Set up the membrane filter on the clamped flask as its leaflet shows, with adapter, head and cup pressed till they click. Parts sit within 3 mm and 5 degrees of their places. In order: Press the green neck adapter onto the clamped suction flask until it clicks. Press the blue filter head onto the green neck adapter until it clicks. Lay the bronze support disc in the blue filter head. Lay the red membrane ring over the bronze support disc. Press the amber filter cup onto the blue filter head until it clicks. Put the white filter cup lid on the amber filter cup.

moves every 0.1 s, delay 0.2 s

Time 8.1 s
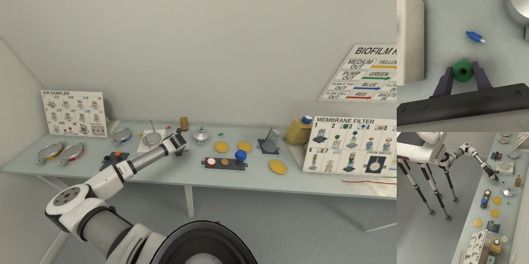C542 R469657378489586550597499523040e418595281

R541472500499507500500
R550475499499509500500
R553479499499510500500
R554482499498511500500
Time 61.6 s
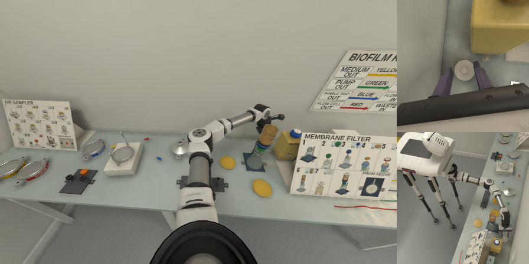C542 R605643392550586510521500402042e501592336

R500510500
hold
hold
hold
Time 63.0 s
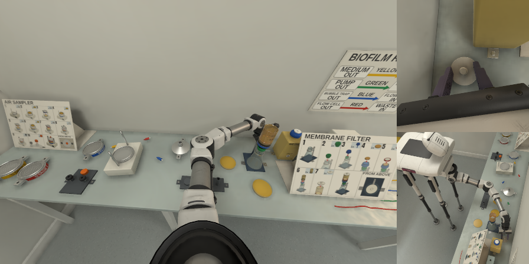C542 R605657393551586510520500402042e503599334

hold
hold
hold
hold
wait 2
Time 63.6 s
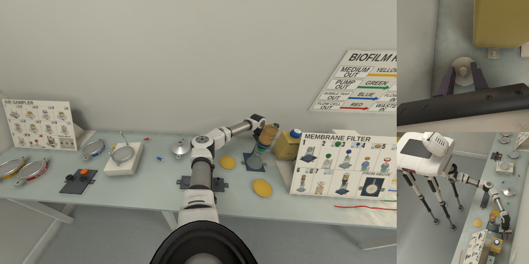C542 R605657393551586510520500402025e503599334

hold
R500500500500500500494
R500500500500500500504
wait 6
R499489499500499500505
R499476499500497500500
R498462497499495501500e492483503
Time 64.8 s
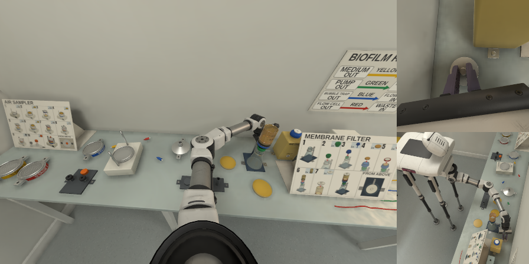C542 R605657393551586510520500402015e503599334

R497453494499493501500e491479504
R495448492499490501500
R494447491500489501500
R493447490500488501500
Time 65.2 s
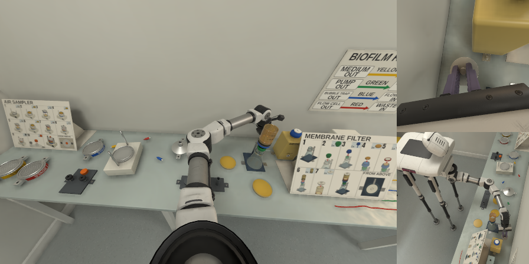C542 R604639392549586514529500404015e500592336

R492448489499487501500
R492449488499486501500
R491450487500486501500
R488450485500486500500
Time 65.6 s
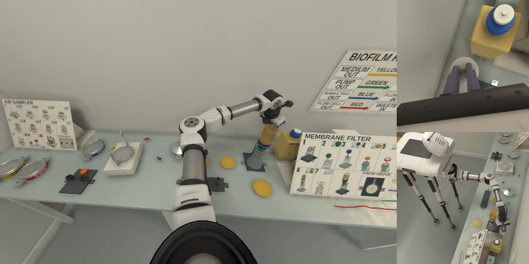C542 R600617387544587522546500411015e495579336

R487452482500486499500
R484454479500486499500
R482458475500487500500
R478464470501487500500
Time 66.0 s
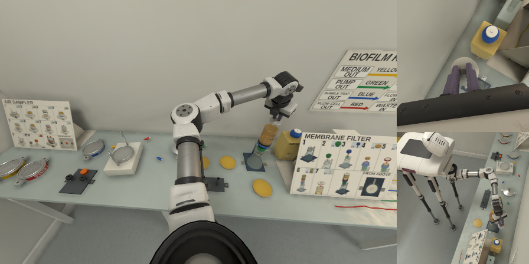C542 R595596380538587531564500423015e490565335

R474473465501488499500
R470485462500490499500e472488490
R469496461500491499500
R471504463500493500500
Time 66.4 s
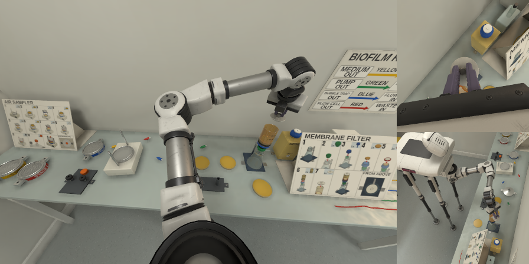C542 R585582366533586540577500436015e481553331

R474508466500496500500
R481508475
R488505484
R495502492
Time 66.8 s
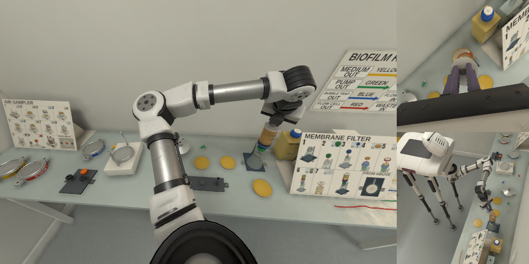C542 R573583351529585543582500443015e469551326

hold
hold
hold
R505501509
R512501517
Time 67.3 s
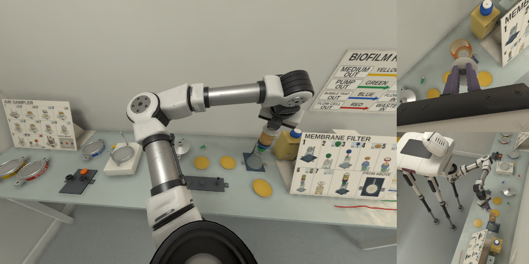C542 R571584348529586543582500443015e466551325

R516503523
R517504524
R512506518
R507508510
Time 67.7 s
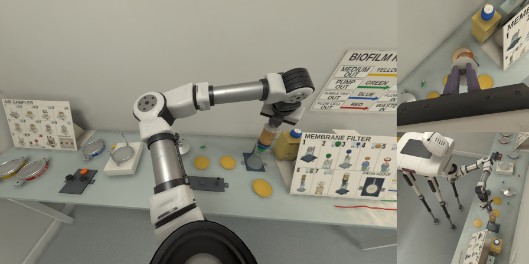C542 R575585354529586542582500443015e470552327

R503508504
R501508502
R500508500
R500507500
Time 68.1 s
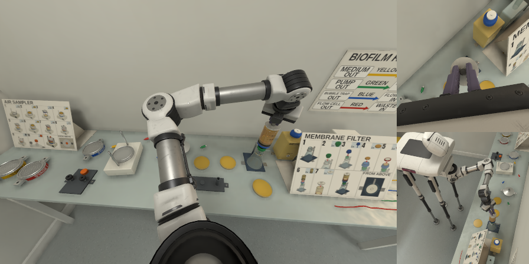C542 R579588360530586542582500443015e474554329

R500505500
R499504500
hold
hold
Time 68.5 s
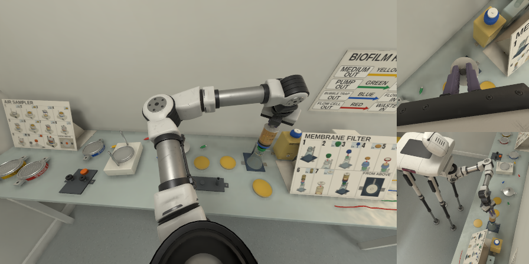C542 R579591360530586542582500443015e473555329

hold
R500501500500500500517
hold
hold
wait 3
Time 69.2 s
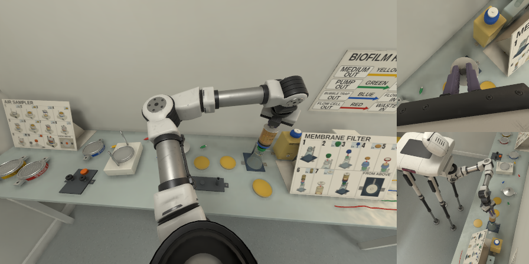C542 R579591360530586543582500443015e473555329

hold
hold
R498492497
R495482492
R489472484
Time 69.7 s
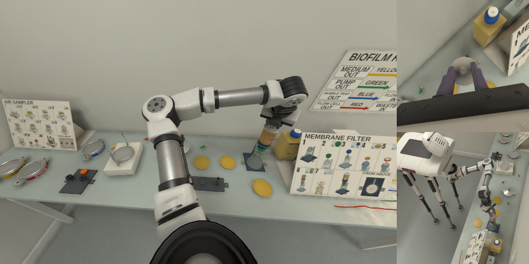C542 R579591360530586542582500443032e473555329

R485468477
R483470475
R484475477
R488483483
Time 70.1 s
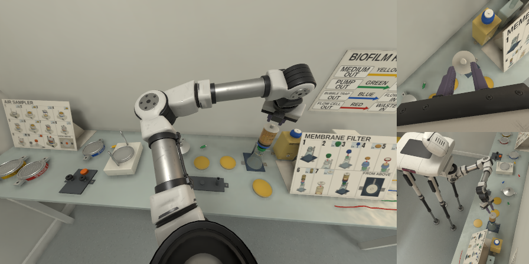C542 R574581353530585543582500443032e470550326

R493490488
R497496494
R499499498
hold
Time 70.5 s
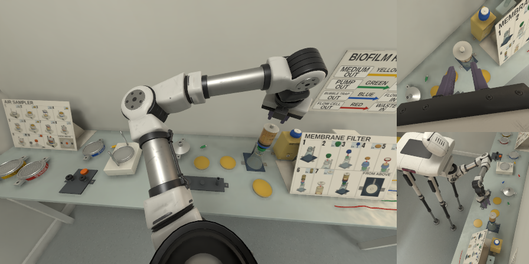C542 R569573346530585543582500443032e465546323

hold
hold
hold
hold
